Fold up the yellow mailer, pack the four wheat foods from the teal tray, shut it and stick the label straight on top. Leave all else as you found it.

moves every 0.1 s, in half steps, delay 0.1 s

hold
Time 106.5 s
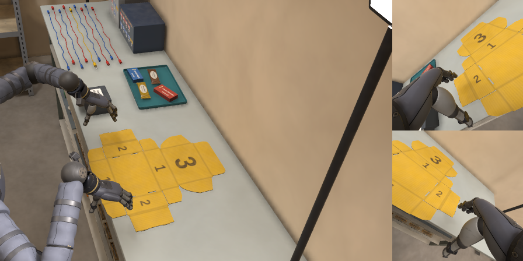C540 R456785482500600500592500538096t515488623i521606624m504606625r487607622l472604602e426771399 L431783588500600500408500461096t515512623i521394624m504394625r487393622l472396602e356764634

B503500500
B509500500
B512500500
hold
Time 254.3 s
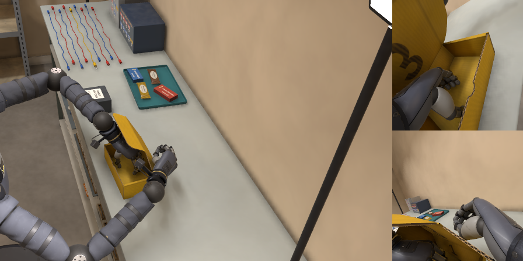C540 R491779545464540584575459552000t516548620i521560624m504562624r488561622l472563609e439795437 L462814554500600500405500531053t511488624i521420625m504418625r488417622l472415609e383760620

Rt499491504i500502501m500501501r500498500l500497500
Rt500504498i500496499m500497499r500498500
Rt502517493i500490497m500494498
Rt502518492i500489497
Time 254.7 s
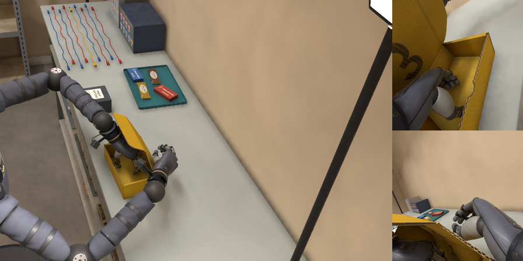C540 R491779545464541584575459552000t516545621i521559624m504561624r488559622l472561609e439795437 L462814554500600500405500531054t511488624i521420625m504418625r488417622l472415609e383760620

Rt501511495i500493498
R503504503t501501500i500495499m500500501
Rt500492502i499500500m500503501
Rt500490503i500501500m500503501
R503504503t499487504i500500501m500499501
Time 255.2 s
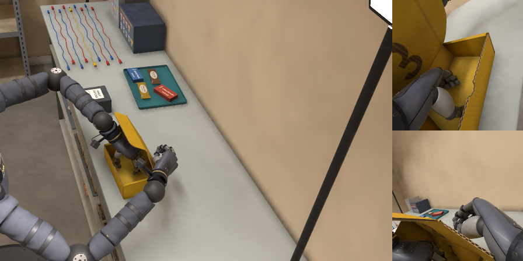C540 R491779545464540584575459552000t516548621i521558624m504559624r488559622l472560609e439795437 L462814554500600500405500531054t511488624i521420625m504418625r488417622l472415609e383760620

R503504503t499488504m500498501
Rt500490503
hold
hold
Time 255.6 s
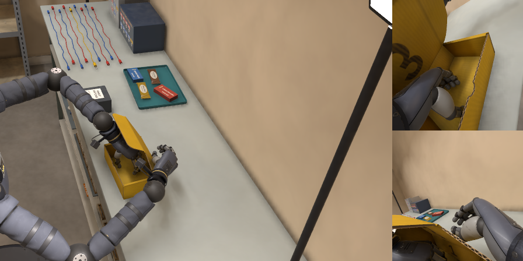C540 R491779545464540584575459552010t515534625i521558625m504558625r488559622l472560609e439795437 L462814554500600500405500531054t511488624i521420625m504418625r488417622l472415609e383760620

R523500502499500502500t500489500i500508500m500508500r500508500l500507500
R546496500497502505500t500479499i500515500m500516500r500516500l500512500
R562494499498502507500t500469497i500518500m500520500r500521500l500521500
R568494497498502507500t501470496i500520500r500516500l500518500
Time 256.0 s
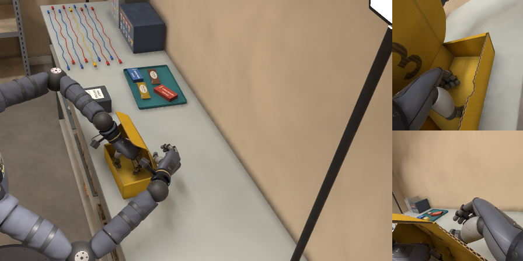C540 R496778545463541584576461552035t515519625i521569625m504569625r488570622l472570610e442793442 L462814554500600500405500531053t511488624i521420625m504418625r488417622l472415609e383760620

R570494489497502505500t501478495m500512500r500512500l501511500
R566494475497502505500t500499500l501504500
R556498457t499511502m500505500l500504500 L501526502502504506500
R547500447t500513502e508476492 L503522503503512512500
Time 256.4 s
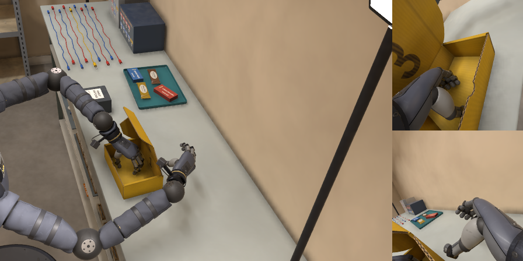C540 R510776541462540583578465552072t516498623i521585625m504584625r488585622l473585610e445787447 L462814554500600500405500531054t511488624i521420625m504418625r488417622l472415609e383760619

R539504447t500507501 L504520505505518517500
R531504456t500503501 L504518507507522523500t501501500i500497501m500498501
R520504474 L502518508508524527500t500501500
L502516508508526529500i501496501m500497501
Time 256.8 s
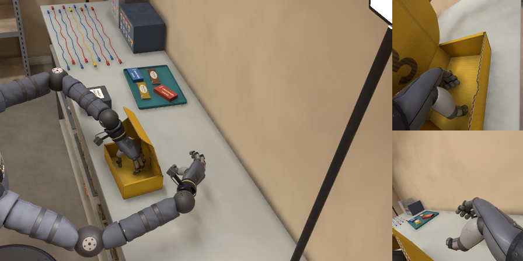C540 R516776530462540583578465552063t515508624i521585625m504585625r488585622l473588610e447784446 L463813555490599503411490543053t515488625i521420625m504420625r488417622l472415609e387758616

L502516508506524529500m500496501
L502516508506522527500
L500518506505518524500i501498501
L497518505504514520500m499495501
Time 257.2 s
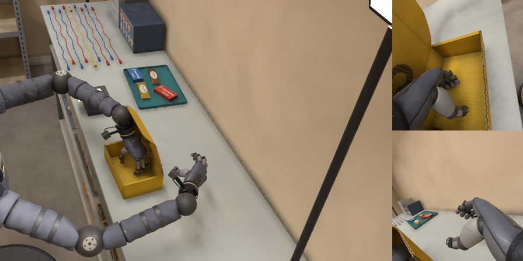C540 R517777530462540583578465552062t515508625i521585625m504585625r488585622l473588610e447784446 L464812556476597509421475557055t515489625i521417625m504420625r488417622l472415609e392757610

hold
Lm499495502
Lm500494502
Li502499501
hold
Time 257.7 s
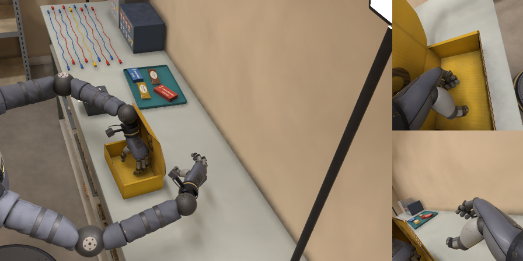C540 R517777530462540583578465552062t515508625i521585625m504585625r488585622l473588610e447784446 L464811556472596510425472560055t515489625i520417625m504419625r488417622l472415609e393758609

Lm500493502
hold
R504500499 L494522502i502500501
Li502500500m499493501
Lm499492501
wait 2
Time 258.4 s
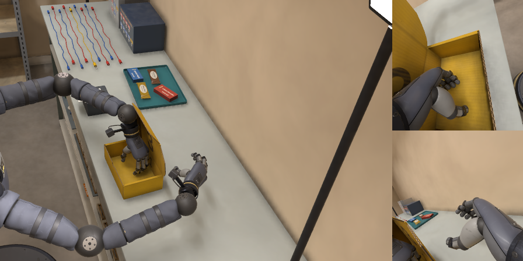C540 R517776530462540583578465552062t515508625i521585625m504585625r488585622l473588610e447783446 L464811556472596510425472560055t515489625i521418625m504419625r488417622l472415609e393758609

R487502497501502498500 L495524504m499491502
R469502494502502493500 L495528504e505500495
R459502489504500491500 Lm500490502e505502495
R457502487506500490500 L493528504m500489502
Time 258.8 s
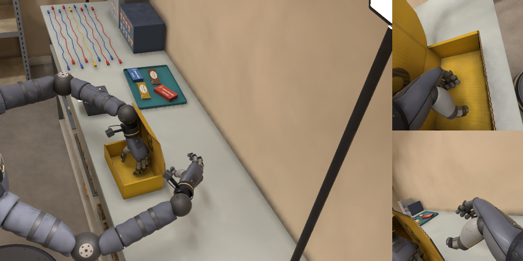C540 R512776529464541584577462551062t515508625i521585625m504585625r488585622l473588610e445786441 L464811556473596510425472560055t515489625i521418625m504420625r488417622l472415609e393757609

R456506490506500490500
R455508494504500491500 Lm500488502
R454508500504500493500
R455508509 Li501498501
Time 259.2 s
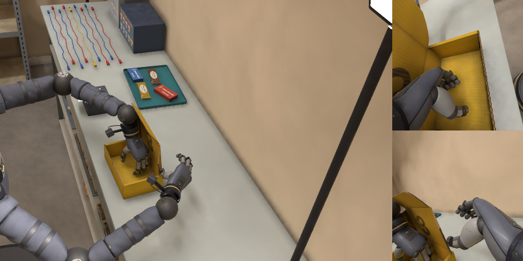C540 R501777526468540586574454549058t514512625i521585625m504585625r488585622l473588610e438794431 L464811556473596510425472560055t515489625i522418625m504420625r488417622l472415609e393757609

R457510518502498499500t501495499 Lm500487502
R462508527t501494499
R470506533499498504500t502493500e500498494 Li500497500m500486502
R481504535498500507500e506490498
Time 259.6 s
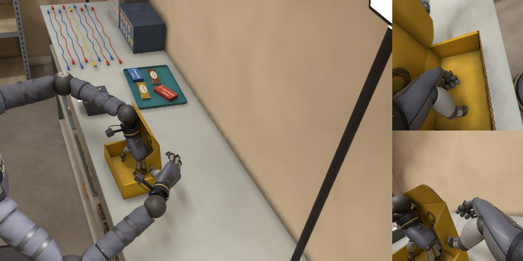C540 R492778531467540586573454550062t514508624i521585625m504585625r488585622l473588610e435796428 L464811556473596510425473560055t515489625i521418626m504419625r488417622l472415609e393757609

R494502523e505494503 Lm500486502
R501502510499500502500t503499500
Lm500485503
Rt503501500
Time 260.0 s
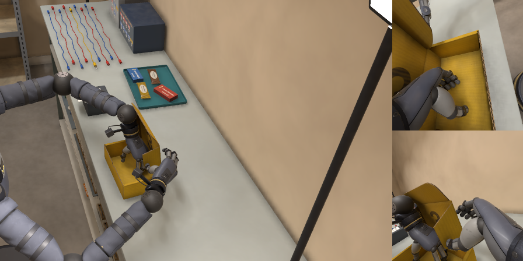C540 R491778534466540585574456550065t514505624i521585625m504585625r488585622l473588610e436795428 L464811556473596510425473560055t515489625i521418625m504419625r488417622l472415609e393757609

R505504503t501505500i500496500m500496500r500496500l500499500
R503504512499500504500t500506500i500495500m500495500r500495500l500498500
R502504520496498507500t500507500i500495500m500495500l500494499 Lm500484503
R505504524494498510500t500506500i500495500m500495500r500495500l500497499 Lm501484503
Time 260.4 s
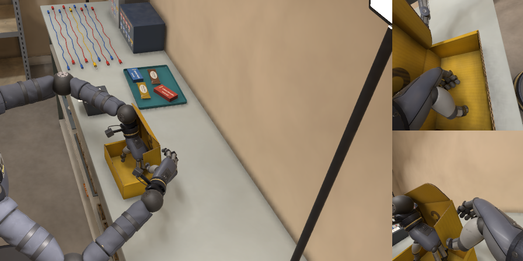C540 R491778535465540584575458551058t515508624i521581625m504581625r488581622l473584610e437795429 L464811556473596510425472560055t515489625i521418625m504419625r488417622l472415609e393757609

R506504521496500509500t500510500i500495500m500495500r500495500l500497499
R507504519496500509500t501506500i500495500m500495500r500495500l499495500
R509504516496502507500t501501500i500495500m500495500r500494500l500494500 Lm501483503
R509504516496502507500t501501500i500499500m500501500r500494500l500492500 Li499498501
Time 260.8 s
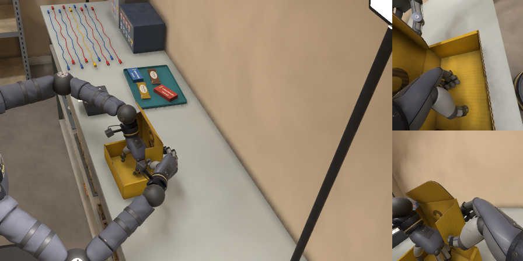C540 R491778539462540583577464553048t514512624i521575626m504575625r488576622l473579609e439793431 L464811556473596510425472560055t515489625i521418625m504419625r488417622l472415609e393757609

R507504517496500509500t501508500i500497500m500500499
R507504517494500510500
R509504516494500510500t501510500i500497500m500498500r500498500l500498500 Li499498500m501483502
R510504514496500509500t501508499i500497499m500497500r500497500l500497500
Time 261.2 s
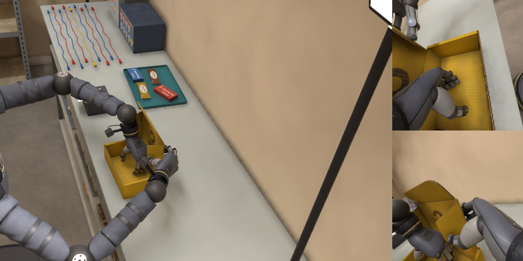C540 R492778542459541582579471554042t514516624i521572625m504574624r488570622l473573609e441790434 L464811556473596510425473560056t515489625i521417626m504418625r488417622l472415609e393757609

R510506514496500509500t501507499i500497499m500497500l500496500 Lm501482502
R513506515496502507500t501507499i500497499m500497500r500497500l500496500
R513504515496502507500i500498500m500497500
R514506513496500509500i500498500r500498500
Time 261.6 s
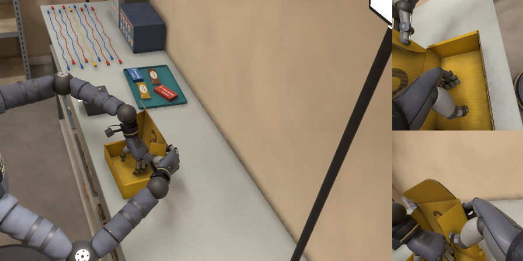C540 R493778544457541581581477554034t514521624i521568624m504571625r488567622l473568609e443789436 L464811556473596510425473560056t515489625i521417626m504418625r488417622l472415609e393757609

R514506513496500509500t501505499i500498500m500498500r500498500l500498500 Li499499499
R514508513496500507500t501506499i500498500m500498500r500498500
R513508511497500505500i500498500
Rt501506500i500498500m500498500r500498500l500498500
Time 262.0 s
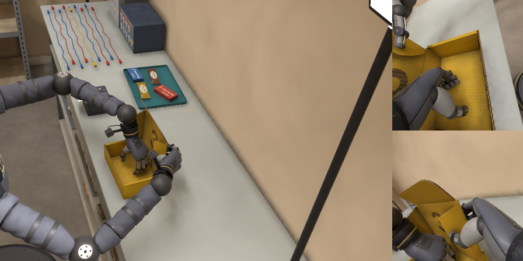C540 R495779547455540580582483555029t515523623i521566625m504568624r488565622l473567609e444787439 L464811556473596510425472560056t515489625i520417625m504418625r488417622l472415609e393757609

Rt501507499i500497500m500498500 Lm501481503
Rt501508499i500497500m500497500r500498500
Rt501510498i500496499m500497499r500498500l499498500 Li500500501
Rt501510498i500496499m500497500r500498500l499497500
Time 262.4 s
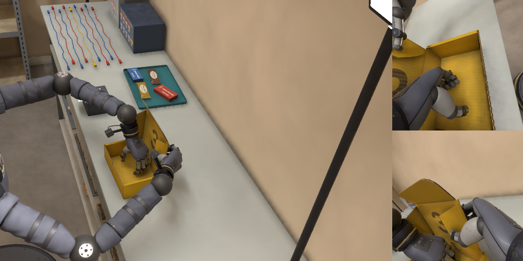C540 R495779547455540580582483555021t515528623i521562624m504565624r488562622l473565609e444787440 L464811556473596510425472560056t515489625i520417625m504418625r488417622l472415609e393757609

Rt501510498i500496499m500497500r500497500l500497500 Lm500480503
Rt501509498i500496499m500497500 Li500501500
Rt501510497i500495499m500496499r500497500l500498500 Li501501500
Rt501510497i500494499m500496499l500497500
